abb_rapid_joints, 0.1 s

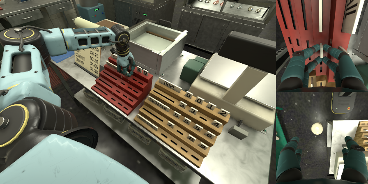R joints 10 117 2 106 -60 95 105, 376 -425 340, 0 0 -100, 0 100 0, 112, tips 19 -66 131, 19 66 131, -19 66 131, -19 -66 131. L joints 107 76 -116 96 -90 73 20, 486 424 139, 13 0 -99, 99 1 13, 4, tips 19 9 131, 19 -12 132, -19 -7 131, -19 8 131. Torso joints 805. Base. Head 39 50. Camera 113 48 600, 50 40 -77, 63 -78 0
T_ROB_R: MoveAbsJ [10.4,117.2,2.2,105.7,-60.5,94.8,105.0], vmax, fine, tool0;
T_ROB_R: g_MoveTo 111.7;
T_ROB_R: Set_thumb [18.6,-65.8,131.2];
T_ROB_R: Set_index [18.6,65.7,131.2];
T_ROB_R: Set_middle [-18.6,65.7,131.2];
T_ROB_R: Set_ring [-18.6,-65.7,131.2];
T_ROB_L: MoveAbsJ [106.8,75.7,-115.6,96.0,-89.5,73.2,20.1], vmax, fine, tool0;
T_ROB_L: g_MoveTo 4.3;
T_ROB_L: Set_thumb [18.6,8.8,131.3];
T_ROB_L: Set_index [18.6,-11.6,131.6];
T_ROB_L: Set_middle [-18.6,-6.9,130.6];
T_ROB_L: Set_ring [-18.6,7.7,130.6];
Set_torso [804.5];
Set_base [0.0,0.0,0.0];
Set_head [39.0,50.1];

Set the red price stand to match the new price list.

T_ROB_L: MoveAbsJ [108.4,78.0,-114.4,99.0,-90.7,74.1,21.0], vmax, fine, tool0;
T_ROB_L: g_MoveTo 17.0;
T_ROB_L: Set_thumb [18.6,17.8,130.3];
T_ROB_L: Set_index [18.6,-18.7,130.6];
T_ROB_L: Set_middle [-18.6,-14.9,130.6];
T_ROB_L: Set_ring [-18.6,14.7,130.6];
Set_base [0.0,-0.2,0.0];
